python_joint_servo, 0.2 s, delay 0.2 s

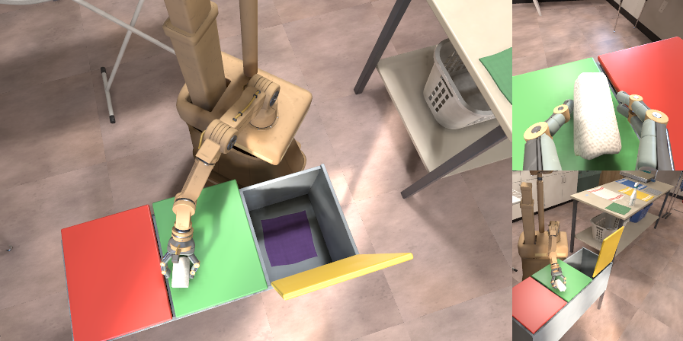R joints 93 63 58 58 21 1, 90 -584 708, 24 -75 -61, -91 -39 12, 55, tips 0 -37 122, 10 31 123, -10 32 123. Torso joints 212. Camera 316 -516 1780, -16 29 -95, 88 47 0
arm.servo_j([1.627, 1.094, 1.020, 1.005, 0.367, 0.019])
arm.gripper.move(0.055)
arm.move_thumb(0.000, -0.037, 0.122)
arm.move_index(0.010, 0.031, 0.123)
arm.move_middle(-0.010, 0.032, 0.123)
torso.move(0.212)

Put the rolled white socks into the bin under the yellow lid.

arm.servo_j([1.598, 0.984, 1.087, 0.779, 0.394, 0.261])
arm.gripper.move(0.036)
arm.move_thumb(0.000, -0.021, 0.120)
arm.move_index(0.010, 0.019, 0.121)
arm.move_middle(-0.010, 0.019, 0.121)
